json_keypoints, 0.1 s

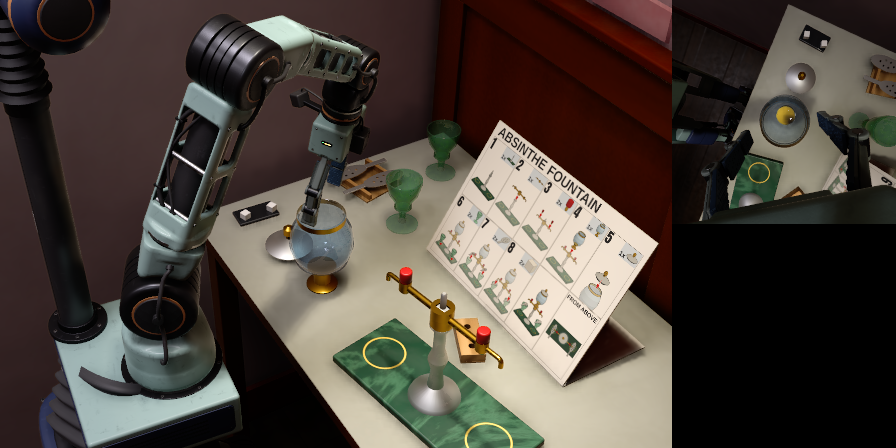R 367 215 201, -12 13 -98, 71 71 0, 109. Base. Camera -152 -1002 1222, 32 71 -63, 91 -41 0
{"arm": {"points": [382.1, 199.3, 318.8, 321.8, 169.2, 200.5, 412.6, 260.4, 201.0]}, "base": [0.0, 0.0, 0.000]}

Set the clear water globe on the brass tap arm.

{"arm": {"points": [382.1, 199.2, 315.8, 321.7, 169.2, 197.5, 412.6, 260.5, 198.1]}}
